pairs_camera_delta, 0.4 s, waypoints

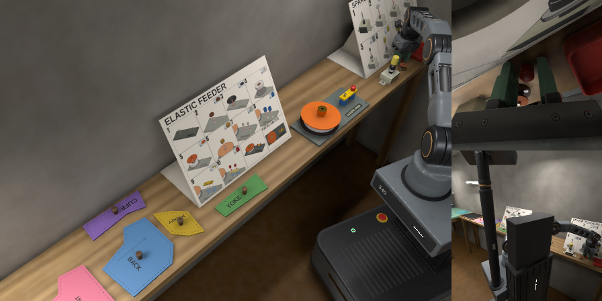R 712 -377 1778, -1 66 75, 93 -26 24, 28. Base. Camera 1906, 0 -66 -75

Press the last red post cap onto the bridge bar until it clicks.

position x=+0 y=+0 z=+1 grip=-28 | base forward=+0 left=+0 turn_left=+0.0
